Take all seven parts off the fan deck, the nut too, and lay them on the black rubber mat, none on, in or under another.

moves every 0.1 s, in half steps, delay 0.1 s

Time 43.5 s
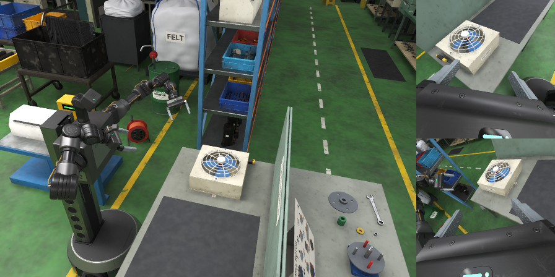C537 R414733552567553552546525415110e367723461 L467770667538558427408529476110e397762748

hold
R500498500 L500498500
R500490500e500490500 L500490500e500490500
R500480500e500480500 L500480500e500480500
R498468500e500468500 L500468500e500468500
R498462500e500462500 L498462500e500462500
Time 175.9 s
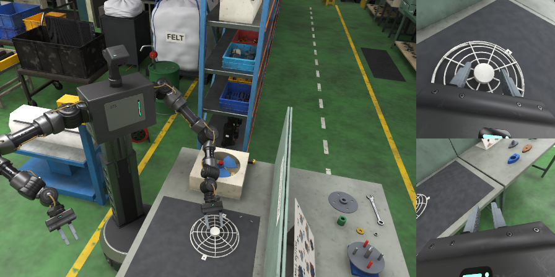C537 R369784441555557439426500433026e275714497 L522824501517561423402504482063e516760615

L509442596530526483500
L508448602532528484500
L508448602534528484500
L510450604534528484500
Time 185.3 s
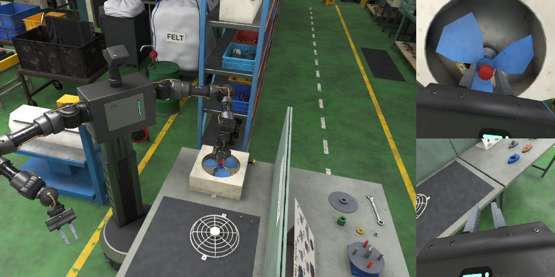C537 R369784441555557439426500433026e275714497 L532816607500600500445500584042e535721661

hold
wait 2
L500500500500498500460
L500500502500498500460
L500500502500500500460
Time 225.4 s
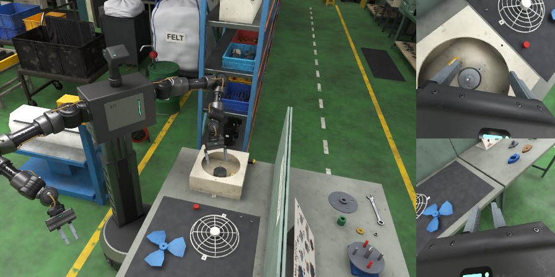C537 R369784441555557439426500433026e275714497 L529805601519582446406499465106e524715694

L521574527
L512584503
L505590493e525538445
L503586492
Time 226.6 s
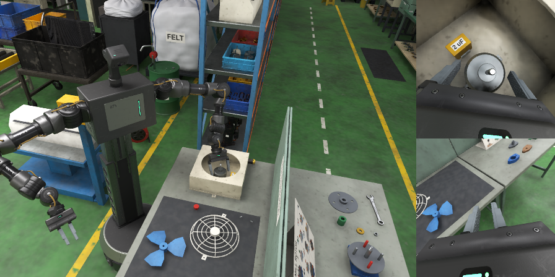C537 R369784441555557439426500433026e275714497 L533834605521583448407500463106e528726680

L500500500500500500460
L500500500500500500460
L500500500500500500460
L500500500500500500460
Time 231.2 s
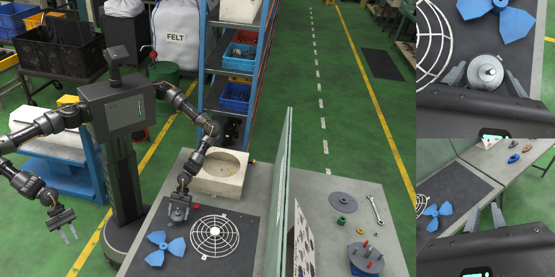C537 R369784441555557439426500433026e275714497 L471836518484583447404500529083e515745598

hold
hold
L502502502
hold
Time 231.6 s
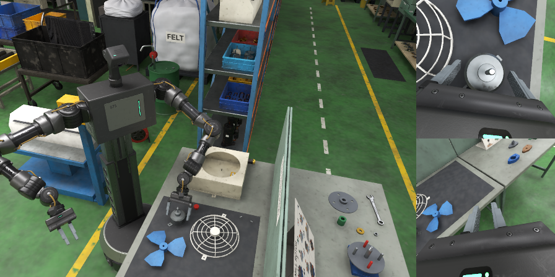C537 R369784441555557439426500433026e275715497 L471836518484583446404500529105e515745598

hold
hold
L500476502
L500450502
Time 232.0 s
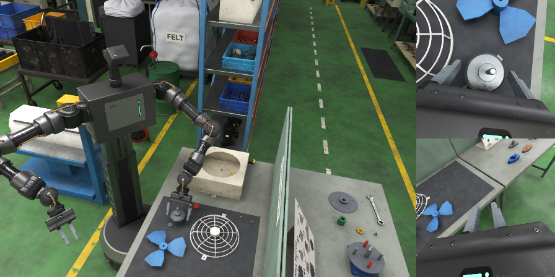C537 R369784441555557439426500433026e275715497 L471835518484583447404500529105e516745598

L502424502
L501412506
L507402511500498500500
L514406518502492500500e529428511
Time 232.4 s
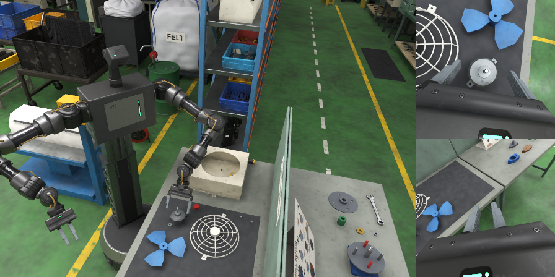C537 R369784441555557439426500433026e275715497 L472815519485583446404500527105e521734600

L539434545506476501500
L564460572510460501500
L579484594512450501500
L585490599512448501500
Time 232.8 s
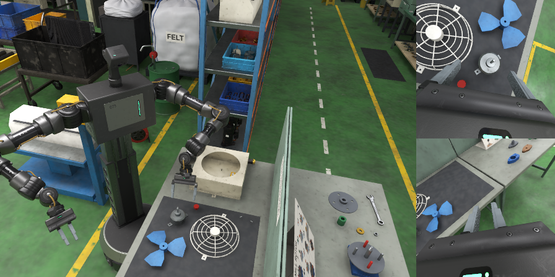C537 R369784441555557439426500433026e275714497 L485808534498586449400498500105e528725608

L585494599512446501500
L585492597512446501500e522470555
L583494596510446499500e522472555
L583498598508446499500e517474556
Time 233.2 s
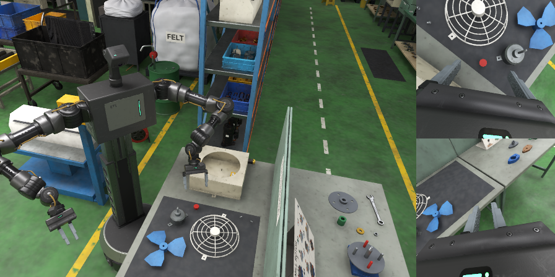C537 R369784441555557439426500433026e275714497 L500806551513589456405499468105e533720621

L585502601506446497500
L586502603504444496500
L585504601501446494500
L585506599499446494500
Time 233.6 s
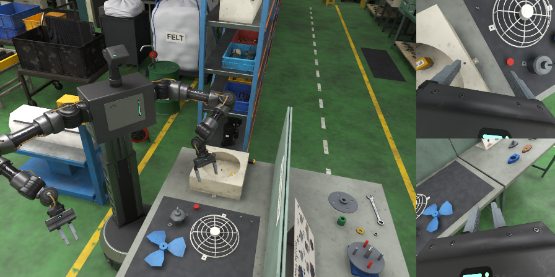C537 R369784441555557439426500433026e275714497 L516806570530589466423501436105e536717634

L585506601497446492500e502494565
L583504598495446489500
L583504598493448489500
L581504596491448489500
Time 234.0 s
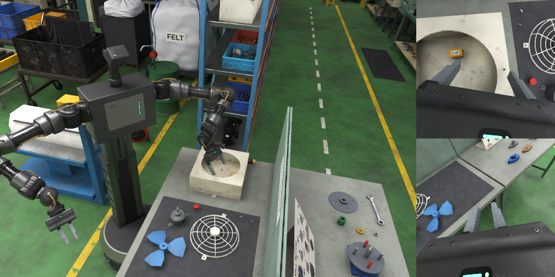C537 R369784441555557439426500433026e275714497 L535807593547585478456502410105e536717649

L568504585493456489500
L553502567495466491500
L532502538497480494500
L512500514
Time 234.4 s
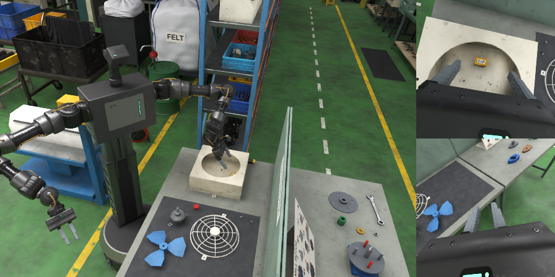C537 R369784441555557439426500433026e275714497 L544808604555582486475500403105e536717659

hold
hold
hold
hold
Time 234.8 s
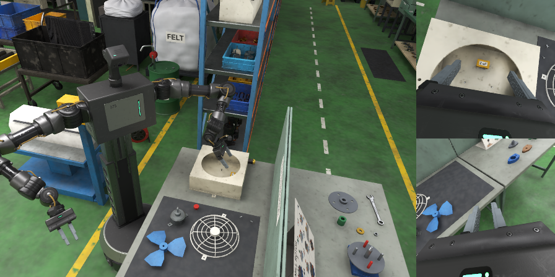C537 R369784441555557439426500433026e275714497 L545808604556582486476500403105e536717659

L510522497500500500462
L521544492e498516500
L533568492e496524498
L539582491
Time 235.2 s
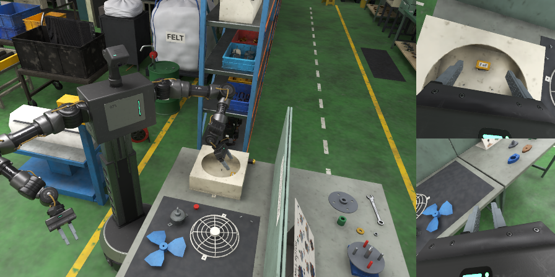C537 R369784441555557439426500433026e275714497 L548815603556582486476500403081e535720658

L537590492
L527586493
L513572495
L504550498
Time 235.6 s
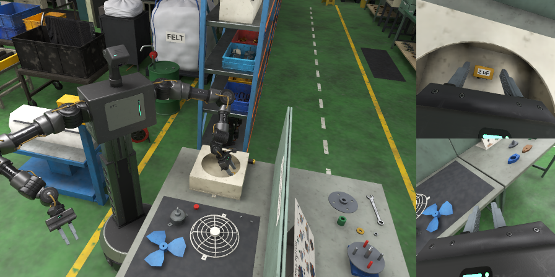C537 R369784441555557439426500433026e275714497 L554832601556582487476500403067e534729655

L500526500
hold
hold
hold
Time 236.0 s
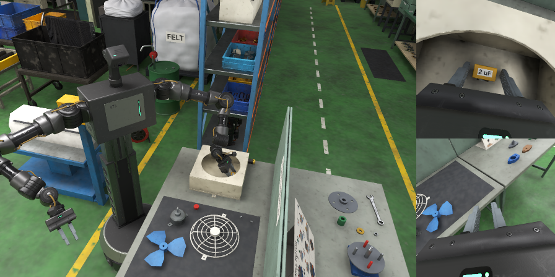C537 R369784441555557439426500433026e275714497 L554836601556582486476500403067e534731654

L500500500500500500460
L500500500500500500460
L500500500500500500460
L500500500500500500460
L500500500500500500460
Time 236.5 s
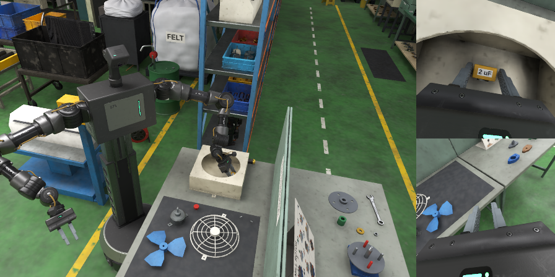C537 R369784441555557439426500433026e275714497 L554836602556582486476500403047e534731655

L500500498500500500490
L500500498500500500490
L500500498500500500490
hold
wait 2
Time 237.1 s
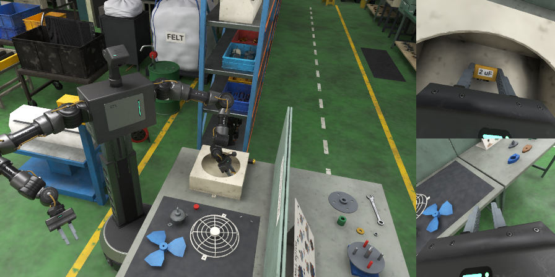C537 R369784441555557439426500433026e275714497 L554836602556582486476500403047e534731654

hold
L498474500
L494444499
L481410504e507450525
L467398510
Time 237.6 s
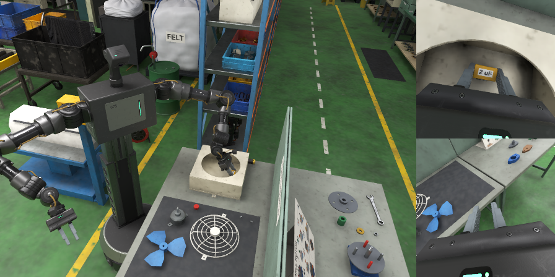C537 R369784441555557439426500433026e275714497 L553826601556582486476500403047e535726657

L458392511
L455398505502504502500
L443412489505516505500
L425432469509530507500e511462455
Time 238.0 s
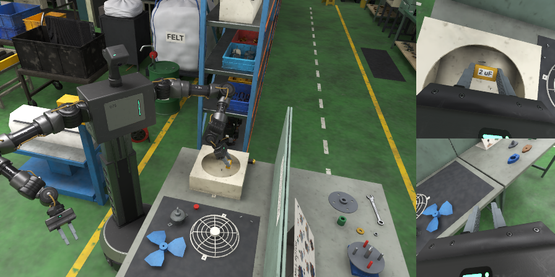C537 R369784441555557439426500433026e275714497 L543806602554583483471500404047e536717659

L412460447513544510500
L405484434515552512500
L400498428512558514500
L400500426511560513500
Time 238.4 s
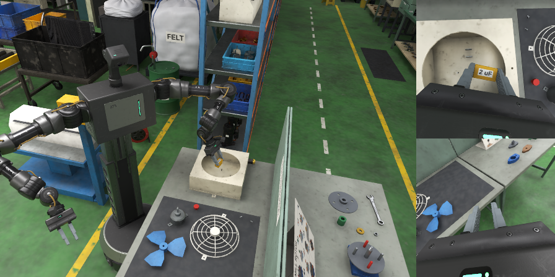C537 R369784441555557439426500433026e275714497 L525801590540588475441504420047e537714646

L402502428507562513500e498502445
Re500500500 L400502428505562511500e497506443
L400502428503562510500e494512449
L398502425499562508500e494520451
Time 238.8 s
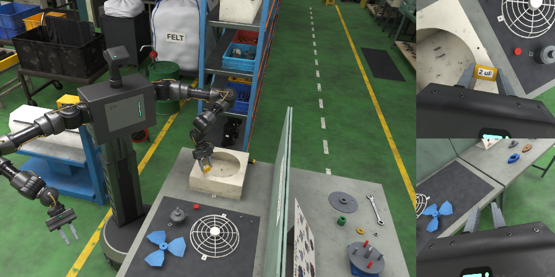C537 R369783441555557439426500433026e275714497 L505801575521592466413502452047e536715634

L400516428495564507500e491536461
L404526430493564507500e490548469
L409542433489566505500e488562480
L417556438485564504500e485574492
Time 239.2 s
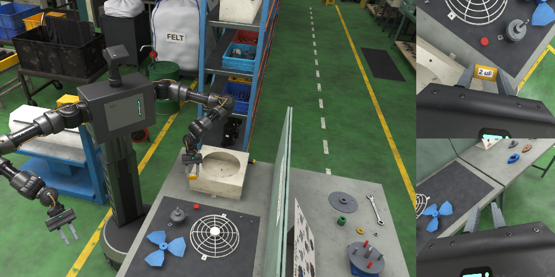C537 R369784441555557439426500433026e275714497 L485806561500591458400497494047e534724626

L422568442482562502500e480586500
L426574447480560502500e476584499
L429578451480558502500
L435580456482554502500
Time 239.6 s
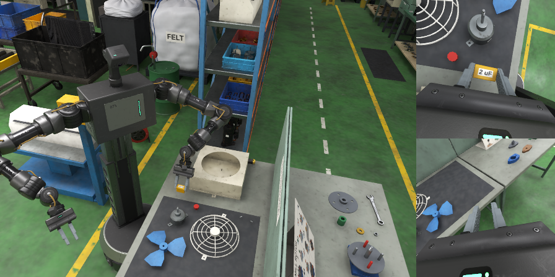C537 R369784441555557439426500433026e275714497 L470820550479585452407498536047e529740624

L455582469488538503500
L478578485494520501500
L494562497
L502542504
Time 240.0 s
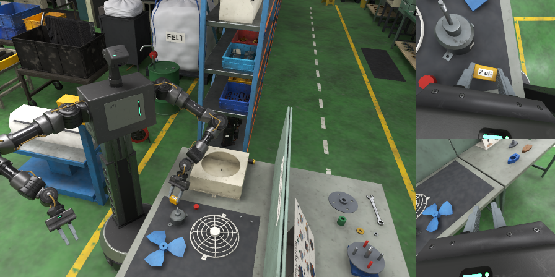C537 R369784441555557439426500433026e275714497 L463836545469582452415499553047e523751621

L504520502
hold
hold
L500500500
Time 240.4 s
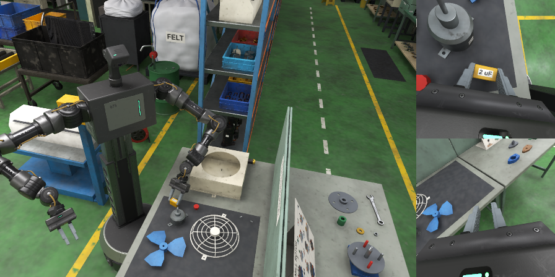C537 R369784441555557439426500433026e275714497 L463838546469582452415499553047e522752621

hold
L500500500498500500522
hold
hold
hold
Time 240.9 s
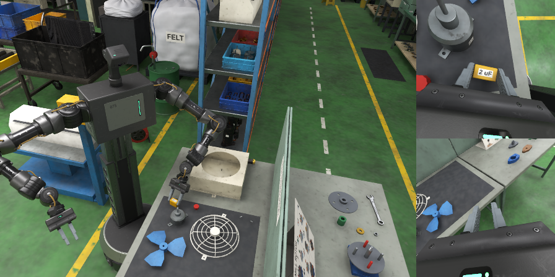C537 R369784441555557439426500433026e275714497 L463838546469582451415500553069e522752622

hold
hold
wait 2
L502480502
L504458504
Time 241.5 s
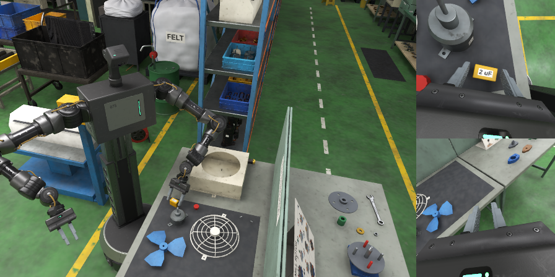C537 R369784441555557439426500433026e275714497 L463838546469582451415500553069e523752622

L503430506498500502500
L501412512494500503500
L496398516487500509500e530450536
L492392517482500512500
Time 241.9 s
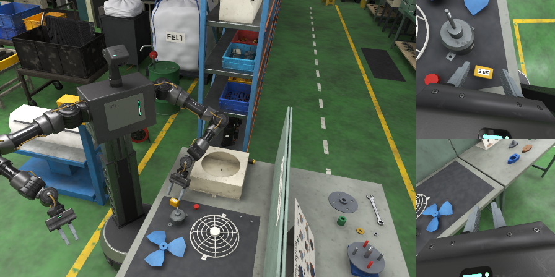C537 R369784441555557439426500433026e275714497 L464823547468580449415500553069e528743627

L488388517480500514500
L488390515478500514500
L490408513480502512500
L493428511485502510500
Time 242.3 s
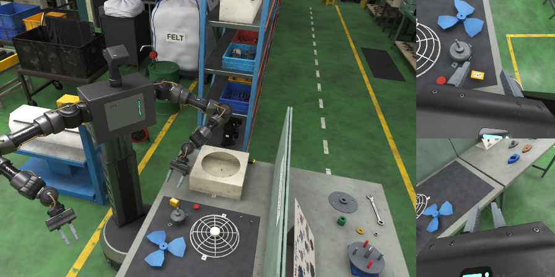C537 R369784441555557439426500433026e275714497 L462801551462569438415500553069e532736638

L495460505
hold
hold
hold
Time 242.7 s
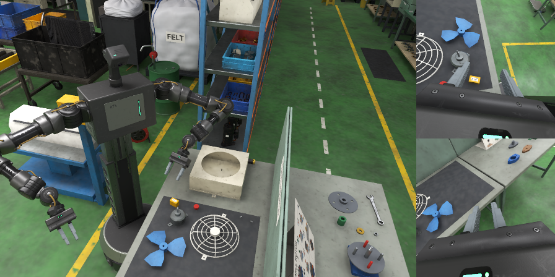C537 R369784441555557439426500433026e275714497 L461794552459565435415500553069e533735641

hold
hold
hold
hold
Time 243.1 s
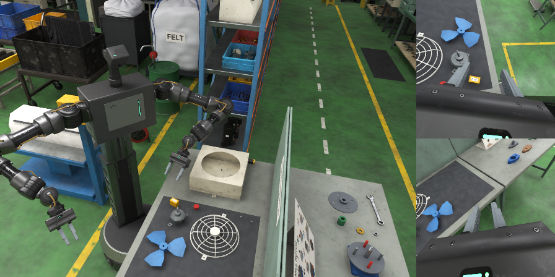C537 R369784441555557439426500433026e275714497 L461794552459564435415500553069e533735641

hold
hold
hold
hold
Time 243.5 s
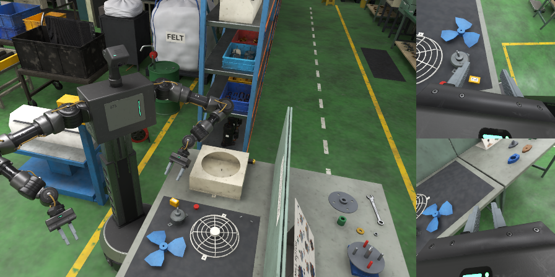C537 R369784441555557439426500433026e275714497 L461794552459564435415500553069e533735641

hold
hold
hold
hold
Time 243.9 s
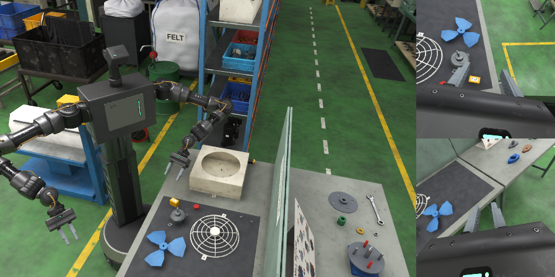C537 R369784441555557439426500433026e275714497 L461794552459564435415500553069e533735641

done
